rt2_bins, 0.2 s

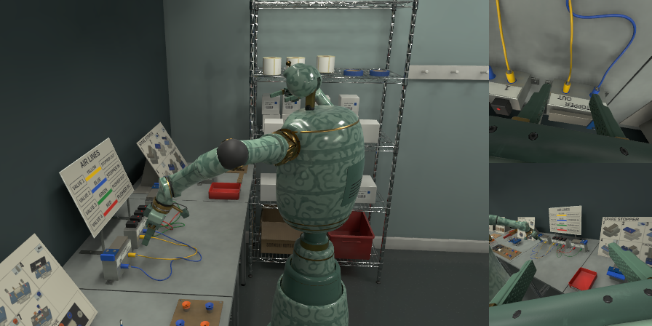R 382 -312 457, 37 91 -17, 93 -37 1, 110. L 344 622 112, 34 23 -91, -52 86 3, 59. Base. Camera -651 1444 834, 55 -77 -34, -81 -58 0

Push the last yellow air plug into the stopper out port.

0 128 128 128 128 128 128 0 95 109 151 134 132 130 117 128 128 128
